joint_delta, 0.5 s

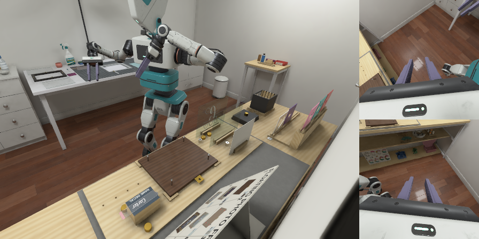R joints -48 51 68 134 -77 77 -30, 332 -359 184, 54 46 -70, 64 -77 0, 40. L joints 99 54 -62 132 -79 82 31, 374 90 311, 35 -45 -82, -79 -61 0, 41. Torso joints 343. Base. Camera 1118 729 626, -75 -38 -53, -47 88 3

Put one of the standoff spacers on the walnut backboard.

R501506496499498496505500 L497505501500501499495500 B563503553
